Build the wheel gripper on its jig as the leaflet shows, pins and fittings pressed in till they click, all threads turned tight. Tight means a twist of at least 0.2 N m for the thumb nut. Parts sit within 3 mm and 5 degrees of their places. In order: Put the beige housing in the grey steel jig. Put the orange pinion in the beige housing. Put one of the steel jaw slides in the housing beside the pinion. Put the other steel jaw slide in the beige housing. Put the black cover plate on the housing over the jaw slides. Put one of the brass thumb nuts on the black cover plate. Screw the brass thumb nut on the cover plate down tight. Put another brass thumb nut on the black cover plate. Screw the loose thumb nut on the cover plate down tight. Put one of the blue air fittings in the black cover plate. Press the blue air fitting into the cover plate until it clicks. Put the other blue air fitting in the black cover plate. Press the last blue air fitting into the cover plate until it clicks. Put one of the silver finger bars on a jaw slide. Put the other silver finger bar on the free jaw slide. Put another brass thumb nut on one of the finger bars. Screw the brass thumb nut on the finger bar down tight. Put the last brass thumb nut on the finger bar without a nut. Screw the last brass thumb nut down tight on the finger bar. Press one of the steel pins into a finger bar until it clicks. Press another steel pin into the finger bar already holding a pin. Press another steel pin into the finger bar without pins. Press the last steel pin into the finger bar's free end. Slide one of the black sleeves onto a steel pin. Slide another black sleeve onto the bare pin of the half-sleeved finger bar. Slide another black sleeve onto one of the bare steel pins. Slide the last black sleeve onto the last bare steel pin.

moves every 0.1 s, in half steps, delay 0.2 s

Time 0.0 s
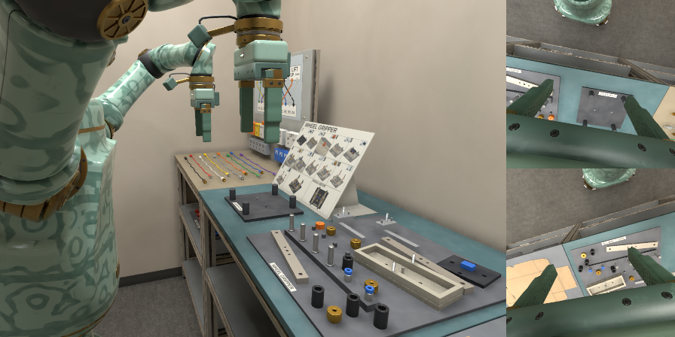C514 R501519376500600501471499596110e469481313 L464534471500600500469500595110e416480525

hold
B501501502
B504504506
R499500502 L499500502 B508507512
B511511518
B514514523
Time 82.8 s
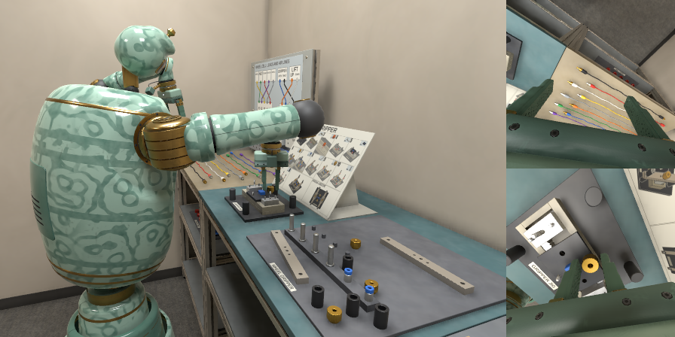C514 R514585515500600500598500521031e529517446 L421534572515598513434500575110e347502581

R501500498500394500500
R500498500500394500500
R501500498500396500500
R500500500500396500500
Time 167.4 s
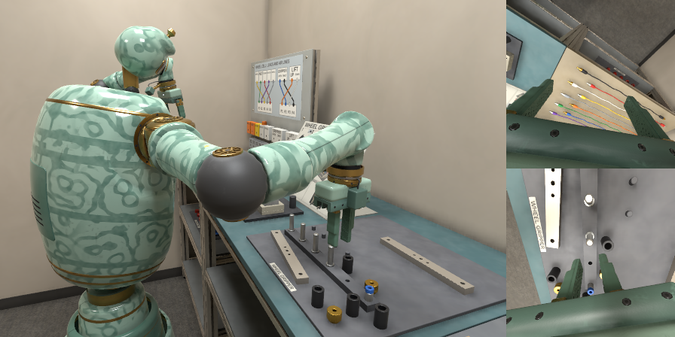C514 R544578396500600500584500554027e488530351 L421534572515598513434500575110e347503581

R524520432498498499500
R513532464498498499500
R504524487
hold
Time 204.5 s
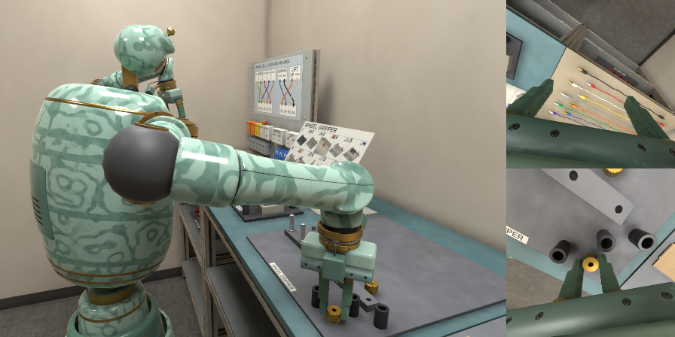C514 R532591369500600499591499458024e466521345 L421534572515598513434500575110e347502581

R492442544499486502500
R489458574499478502500
R483478598500470500500
R480486607502466501500e547504511
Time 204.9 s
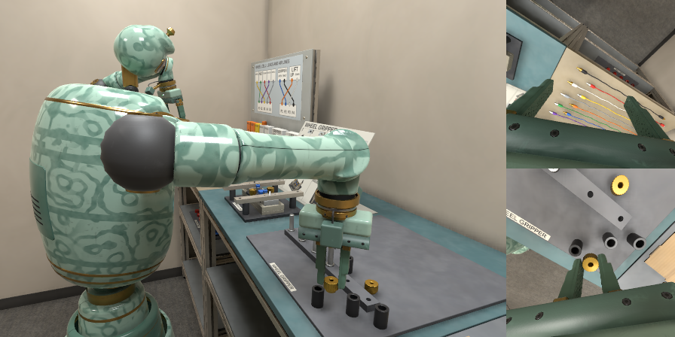C514 R531580378500600498594499467024e468518345 L421534572515598513434500575110e347502581

R479488611502466501500e560514515
R481490612502468501500e571514521
R481490612502468501500e581514528
R481490612502466501500e589518537
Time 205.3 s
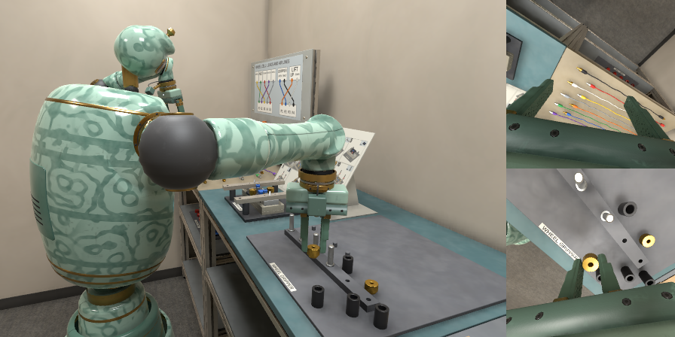C514 R527578402500600498600499490024e480520348 L421534572515598513434500575110e347502581

R481488612502466501500e596522548
R481490612502466501500
R482490610500466500500
R480490609500466500500
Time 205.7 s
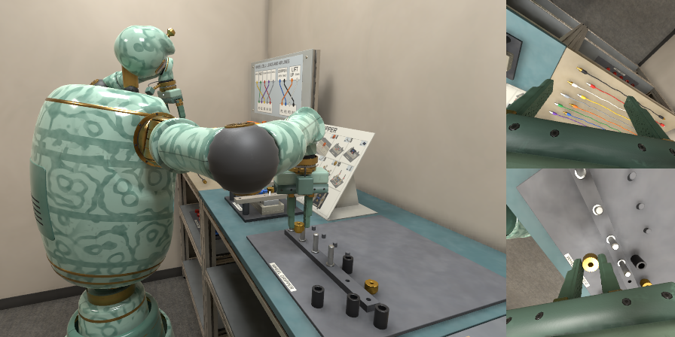C514 R524576426500600499599500515024e500524358 L421534572515598513434500575110e347502581

R482488610502468501500
R482488610502468501500
R481488612500466500500
R481488612500466500500e561508618
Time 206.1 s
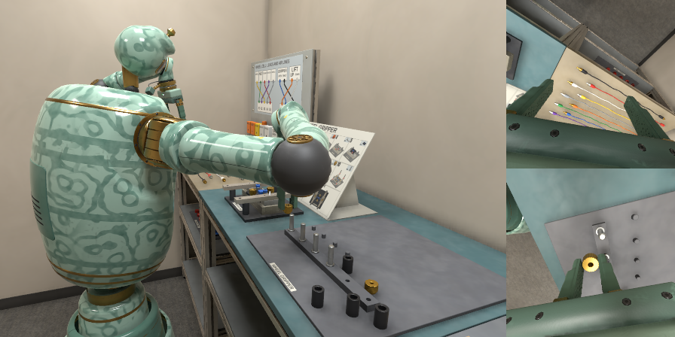C514 R520574450500600499592501539024e521531379 L421534572515598513434500575110e347502581

R480488609503468499500
R480488609503468499500
R482490610502466501500
R482492608502466501500
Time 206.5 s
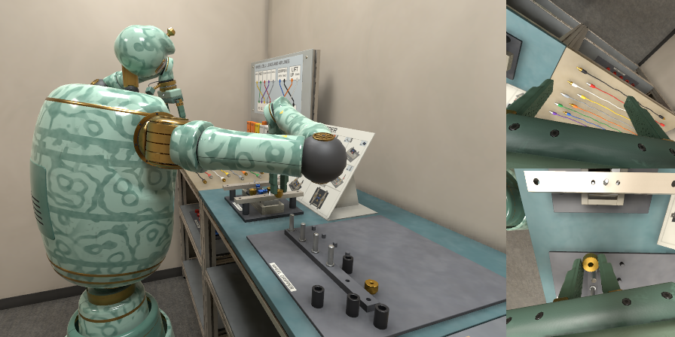C514 R516571474500600499580501560024e532532406 L421534572515598513434500575110e347502581

R483496598502470501500
R488512565503480499500
R494528532
R499522508502498501500
